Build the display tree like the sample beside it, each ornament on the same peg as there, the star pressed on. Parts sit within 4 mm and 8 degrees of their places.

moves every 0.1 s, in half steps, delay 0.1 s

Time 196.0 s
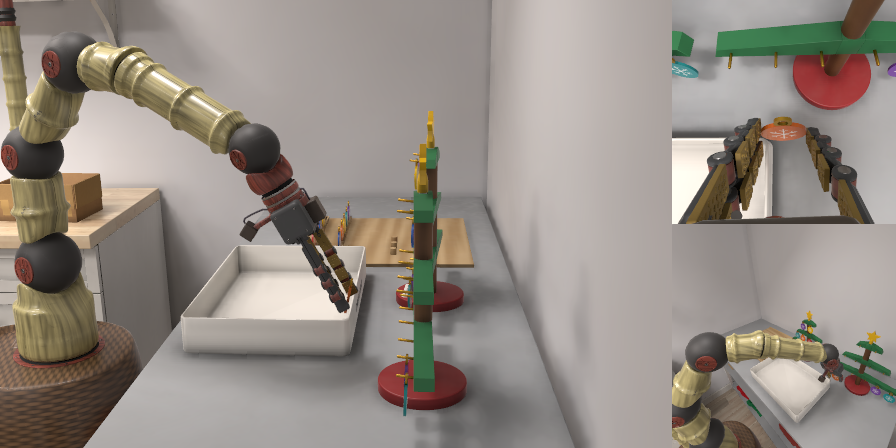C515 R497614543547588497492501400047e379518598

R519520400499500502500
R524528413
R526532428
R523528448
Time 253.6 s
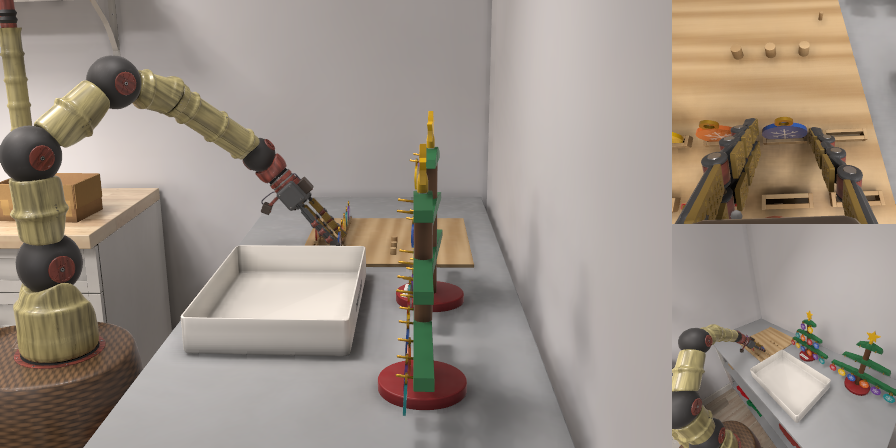C515 R494636704564577493489500401050e382531646

hold
hold
R498496499500500500496
hold
hold
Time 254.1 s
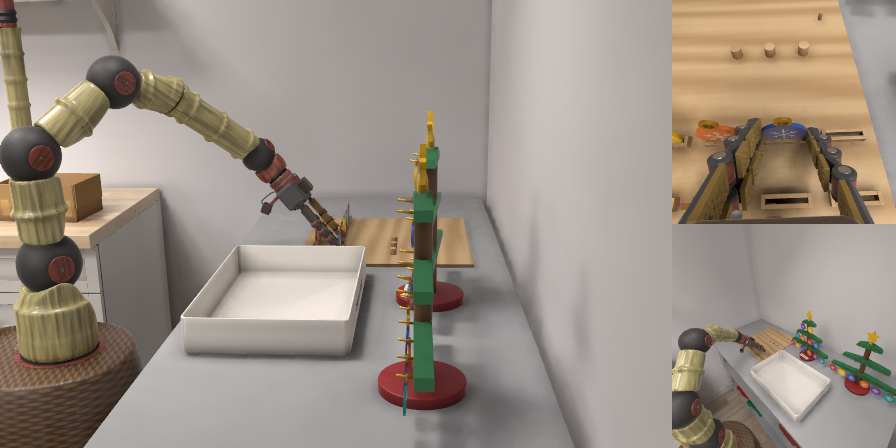C515 R494636704564577493489500401047e382531646

hold
R499486497
R499474497
R498458496
R497446498
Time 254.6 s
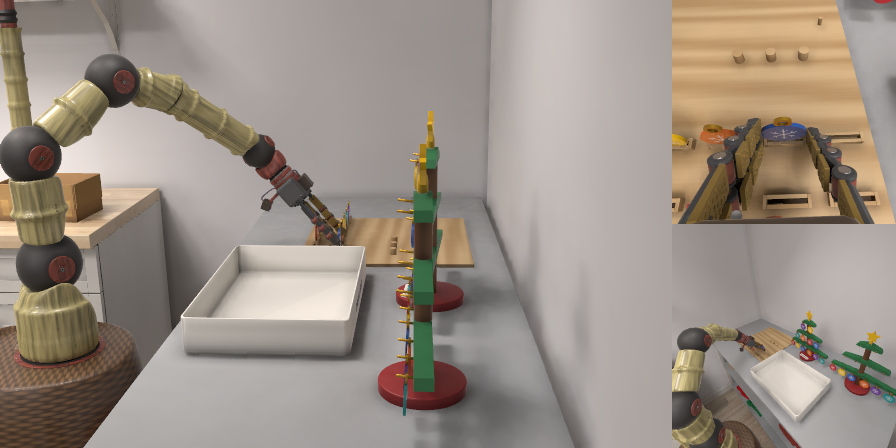C515 R494632704564577493489500401047e381530646

R497424498
R498406496
R498398489
R500402478
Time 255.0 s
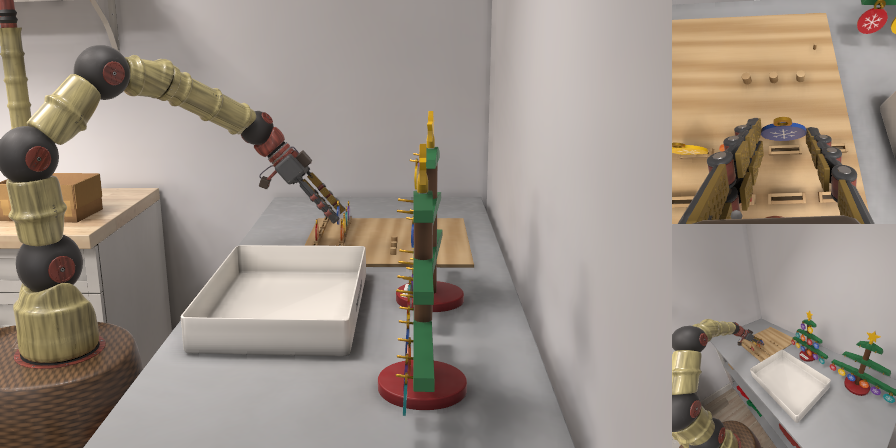C515 R494616704564577493489500401047e377526642

R500424457
R499446432
R500470406
R498484391501502503500
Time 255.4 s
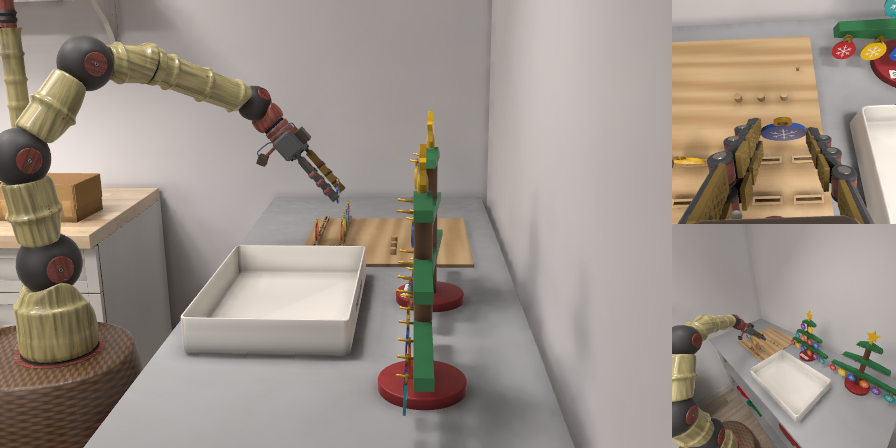C515 R494602693564577494490501401047e372521635

R498496384
R500496385
R499496386499502502500
R499496386
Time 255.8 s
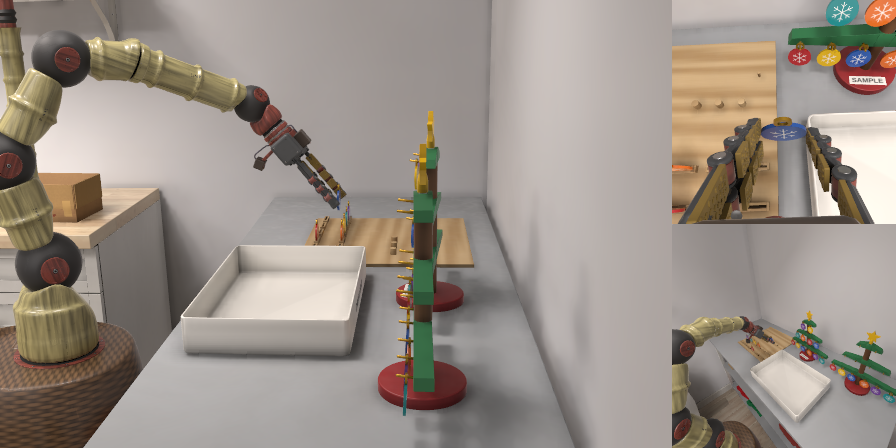C515 R494602669563578494489501401047e364518625

R498496384499502502500
R498496384498502503500
R497494385
R499496386499502502500
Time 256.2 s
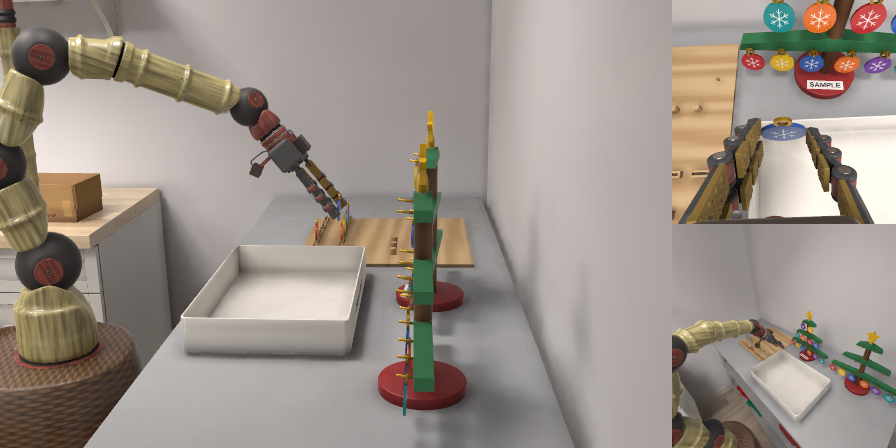C515 R494601645561579493489501401047e357516619

R500496385499502502500
R500496385499502502500
R498496384499502502500
R497496385499502502500
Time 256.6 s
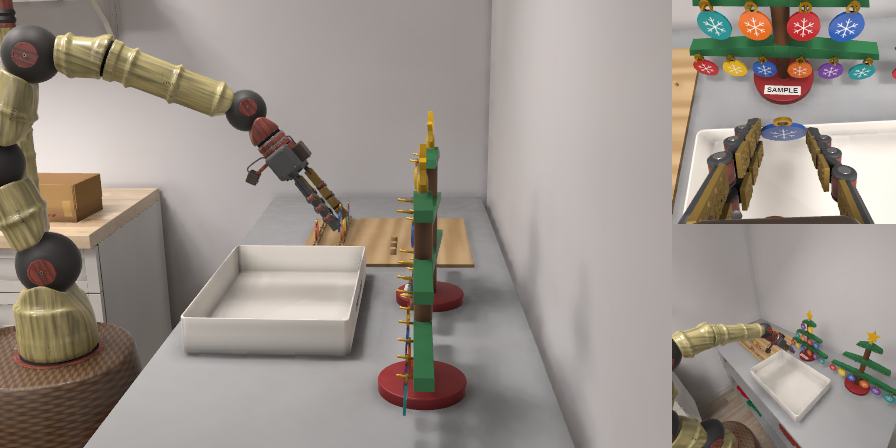C515 R494601622560579493488501401047e353515617

R497496385
R500496385498502503500
R500496385
R499498386499502502500
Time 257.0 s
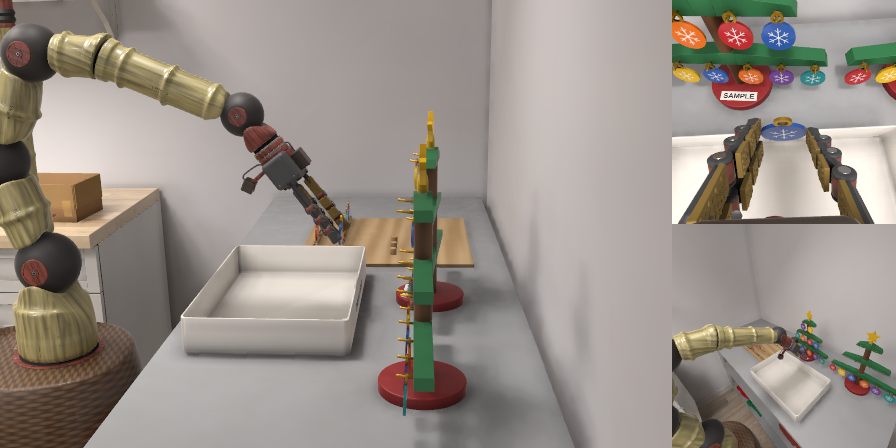C515 R495601598559580493488501401047e354514616

R497496385499502502500
R497496385
R499496386499502502500
R499498386499502502500
